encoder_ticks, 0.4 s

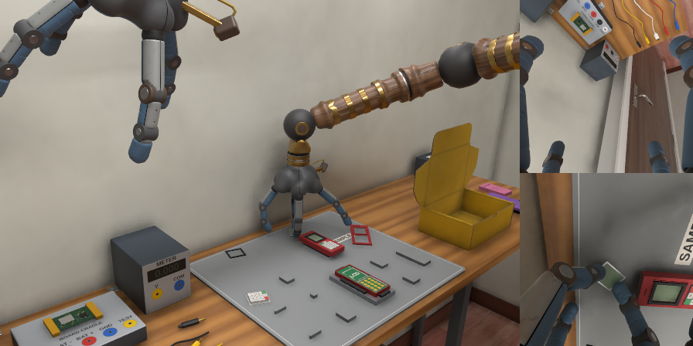R joints 38 74 -106 71 79 -69 -85, 776 -273 28, 0 0 -100, -53 85 0, 20, tips 0 -15 180, 140 0 161, 1 24 182, -75 0 179. L joints -43 106 81 117 -82 -76 -88, 705 408 502, 48 14 -87, -87 19 -45, 195, tips 0 110 179, 110 0 179, 0 -110 179, -110 0 179. Torso joints 469. Camera 229 787 606, 50 -80 -34, -85 -53 1
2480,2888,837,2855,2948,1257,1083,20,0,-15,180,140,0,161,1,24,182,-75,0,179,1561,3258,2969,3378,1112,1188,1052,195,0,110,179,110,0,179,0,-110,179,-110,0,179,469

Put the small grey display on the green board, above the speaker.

2510,2906,836,2925,2918,1263,1112,5,0,-15,178,140,0,160,1,20,180,-76,0,179,1561,3259,2968,3380,1111,1187,1051,195,0,110,179,110,0,179,0,-110,179,-110,0,179,469
